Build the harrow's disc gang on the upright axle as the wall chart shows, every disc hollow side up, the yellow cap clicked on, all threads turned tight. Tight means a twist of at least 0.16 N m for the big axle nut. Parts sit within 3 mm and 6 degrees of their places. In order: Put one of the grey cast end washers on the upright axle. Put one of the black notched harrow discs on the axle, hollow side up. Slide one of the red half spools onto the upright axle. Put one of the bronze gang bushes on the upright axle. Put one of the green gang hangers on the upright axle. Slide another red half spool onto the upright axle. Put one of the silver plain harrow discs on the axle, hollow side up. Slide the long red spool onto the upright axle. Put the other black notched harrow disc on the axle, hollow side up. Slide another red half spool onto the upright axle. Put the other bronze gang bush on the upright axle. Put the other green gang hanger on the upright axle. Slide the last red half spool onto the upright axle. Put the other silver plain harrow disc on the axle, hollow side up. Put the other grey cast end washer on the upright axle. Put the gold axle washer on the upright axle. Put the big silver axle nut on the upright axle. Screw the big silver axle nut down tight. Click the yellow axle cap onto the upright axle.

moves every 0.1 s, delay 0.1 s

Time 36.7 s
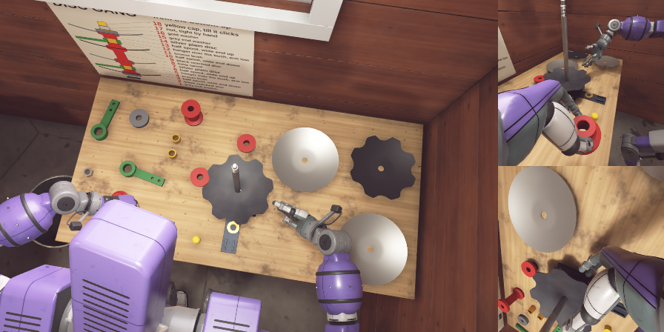C575 R527799300415519550527596510093t515494624i524601625m506602625r490540566e558761198 L424789282528582451413500450021t515479624i514429625m506455563r490457556e329740253

R497479523509491487500 L527455513499489500500
R498481522509491487500 L528457515500488500500
R497483522509490487500 L530457517500488499500
R497485522509489487500 L531458519500488499500
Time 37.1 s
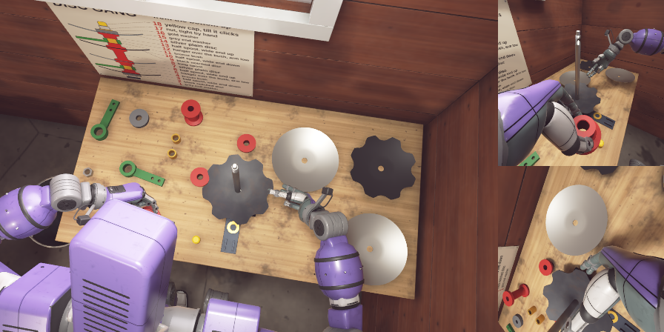C575 R525790309414531541544586526096t515488623i524606624m507606626r490540566e561759207 L436770288536582456423500437021t515479624i514429625m506455563r490457556e333743261

R497489522509489488500 L531460520500488500500
R497492522509489488500 L532460520500488500500e537500544
R497496521509489489500 L533462519500488499500e538494542
R497498521509488489500 L534462519500489499500e542489541
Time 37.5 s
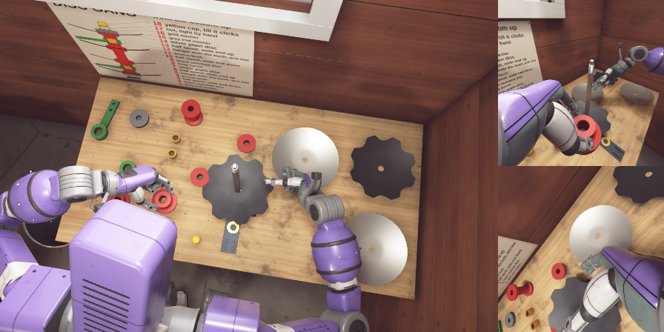C575 R524786319415542531553572546096t515488623i524606624m507606626r490540566e560759218 L450752296543582463435500424021t515479624i514429625m506455563r490457556e347746279

R497501521509488489500 L535464518500491500500e545485538
R497503522510488489500 L540467517500493500500e549483535
R497506521509488490500 L543475515e547484528
R496508520509488490500 L543485514500498499500
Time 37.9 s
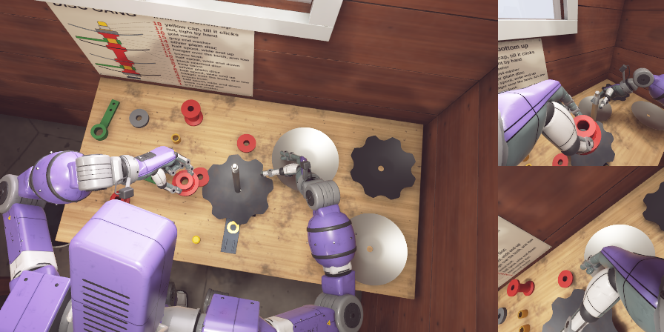C575 R523786328418553522553555565096t515488623i524606624m507606626r490540566e558761227 L466736305548582469446499416021t515479624i514429625m506455563r490457556e367740296

R496510520509487490500 L543493515501497499500
R496513521509487490500 L541501515501497499500
R497515520509487491500 L535505514500497500500
R496517520509486491500 L527505512500497500500
